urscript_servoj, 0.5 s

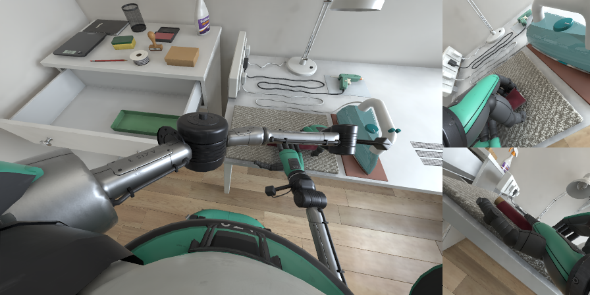R joints -25 6 -5 118 13 -20 -11, 419 -158 -22, 47 9 -88, 86 18 48, 95, tips 118 39 41, 26 145 95, 4 154 102, -18 145 97, -40 125 83. L joints 67 -23 -91 54 26 -71 87, 454 -273 37, -3 -11 -99, -100 4 3, 44, tips 15 -17 124, 21 -76 125, 4 -76 125, -12 -76 122, -28 -79 109. Torso joints 240. Base. Camera 126 12 534, 48 10 -87, 17 -99 -2
servoj([-0.4281, 0.1110, -0.0932, 2.0513, 0.2192, -0.3406, -0.1984]) # right
rq_move(2) # right
set_thumb([0.118, 0.039, 0.041]) # right
set_index([0.026, 0.145, 0.095]) # right
set_middle([0.004, 0.154, 0.102]) # right
set_ring([-0.018, 0.145, 0.097]) # right
set_little([-0.040, 0.125, 0.083]) # right
servoj([1.1758, -0.4014, -1.5912, 0.9387, 0.4580, -1.2432, 1.5193]) # left
rq_move(139) # left
set_thumb([0.015, -0.017, 0.124]) # left
set_index([0.021, -0.076, 0.125]) # left
set_middle([0.004, -0.076, 0.125]) # left
set_ring([-0.012, -0.076, 0.122]) # left
set_little([-0.028, -0.079, 0.109]) # left
set_torso([0.240])
set_base([0.000, 0.000, 0.0000])

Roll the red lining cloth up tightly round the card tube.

servoj([-0.5102, 0.1187, -0.0927, 2.0989, 0.2181, -0.3161, -0.1978]) # right
rq_move(6) # right
set_index([0.027, 0.143, 0.097]) # right
set_middle([0.004, 0.153, 0.102]) # right
set_little([-0.040, 0.123, 0.085]) # right
servoj([1.1792, -0.3870, -1.6164, 0.9942, 0.4640, -1.2716, 1.5568]) # left
rq_move(140) # left
set_middle([0.004, -0.077, 0.125]) # left
set_ring([-0.012, -0.077, 0.122]) # left
set_little([-0.028, -0.078, 0.109]) # left
set_base([0.000, 0.000, 0.0001])
